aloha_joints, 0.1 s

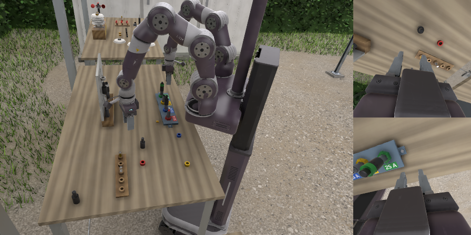R joints 18 27 40 93 1 20 -47, 398 -297 83, 0 1 -100, 47 -89 -1, 34. L joints 18 11 39 108 2 22 -152, 352 281 149, 0 -1 -100, -74 67 -1, 47. Torso joints 816. Base. Camera -107 1007 815, 25 -77 -59, -93 -36 8
[0.317, 0.186, 0.684, 1.890, 0.033, 0.387, -2.650, 0.50, 0.313, 0.469, 0.701, 1.630, 0.017, 0.346, -0.813, 0.36, 0.816, 0.000, 0.000, 0.000]

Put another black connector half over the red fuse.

[0.467, 0.273, 0.661, 1.793, -0.009, 0.410, -2.626, 0.50, 0.313, 0.469, 0.701, 1.630, 0.015, 0.346, -0.811, 0.36, 0.816, 0.000, 0.000, 0.000]
